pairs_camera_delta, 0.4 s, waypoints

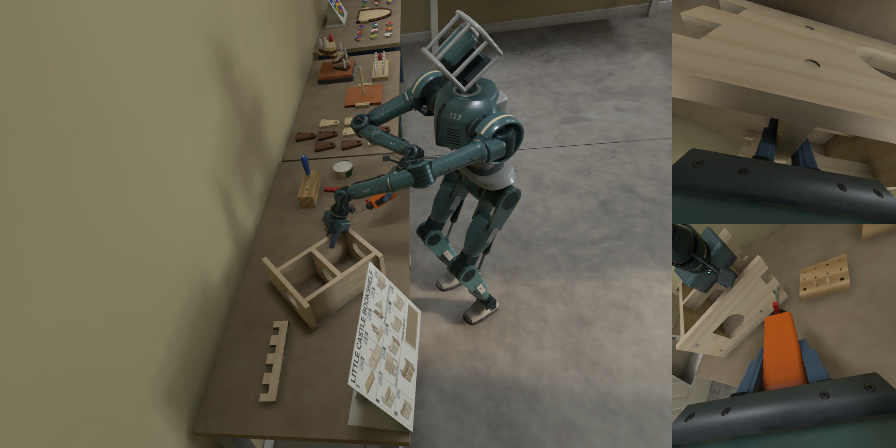R 198 -112 1894, -54 80 27, -14 -40 90, 42. L -23 75 1808, -25 87 42, 58 49 -65, 18. Base. Camera 1386, -17 -71 -68

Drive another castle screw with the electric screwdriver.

R: position x=+18 y=+19 z=+9 rotation rx=+2.9 ry=-17.5 rz=+1.1 grip=-10 | L: position x=+0 y=+0 z=-2 rotation rx=+0.2 ry=-0.7 rz=+0.0 grip=-18 | base forward=+0 left=+0 turn_left=+0.0
